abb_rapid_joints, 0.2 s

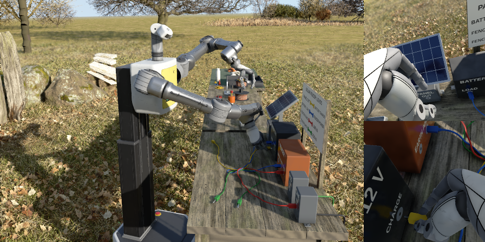R joints 72 4 -76 64 -141 82 -7, 646 156 63, 47 46 -75, 20 -88 -42, 3, tips 16 36 133, 17 61 135, 7 49 68, -11 46 60. L joints 79 101 -65 130 -106 72 -88, 498 339 373, 13 -21 -97, -85 -53 0, 17, tips 15 -27 134, 16 -74 135, 7 -47 80, -11 -44 71. Torso joints 787. Base. Camera 873 -1774 812, -34 89 -29, 94 35 -2
T_ROB_R: MoveAbsJ [71.8,4.4,-76.4,63.8,-140.9,82.5,-7.3], vmax, fine, tool0;
T_ROB_R: g_MoveTo 2.8;
T_ROB_R: Set_thumb [16.2,35.9,133.4];
T_ROB_R: Set_index [17.4,61.1,135.2];
T_ROB_R: Set_middle [7.3,48.8,68.0];
T_ROB_R: Set_ring [-11.1,46.4,60.0];
T_ROB_L: MoveAbsJ [79.4,100.8,-65.3,130.2,-106.4,71.9,-88.4], vmax, fine, tool0;
T_ROB_L: g_MoveTo 17.0;
T_ROB_L: Set_thumb [14.7,-27.4,134.4];
T_ROB_L: Set_index [16.2,-74.0,135.3];
T_ROB_L: Set_middle [6.9,-47.2,79.9];
T_ROB_L: Set_ring [-11.1,-43.5,71.2];
Set_torso [787.2];
Set_base [0.0,0.0,0.0];

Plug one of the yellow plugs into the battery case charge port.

T_ROB_R: MoveAbsJ [71.8,4.0,-76.1,62.8,-140.8,82.7,-7.1], vmax, fine, tool0;
T_ROB_R: g_MoveTo 0.0;
T_ROB_R: Set_thumb [21.2,70.9,116.4];
T_ROB_R: Set_index [24.0,27.4,116.6];
T_ROB_R: Set_middle [7.2,48.7,67.8];
T_ROB_R: Set_ring [-11.1,46.4,59.9];
T_ROB_L: MoveAbsJ [79.4,100.9,-65.3,130.1,-106.4,71.9,-88.5], vmax, fine, tool0;
T_ROB_L: g_MoveTo 16.9;
T_ROB_L: Set_thumb [14.8,-27.6,134.6];
T_ROB_L: Set_index [16.2,-73.9,134.5];
T_ROB_L: Set_middle [6.8,-47.4,80.1];
T_ROB_L: Set_ring [-11.1,-43.6,71.0];
Set_base [0.2,0.1,0.0];
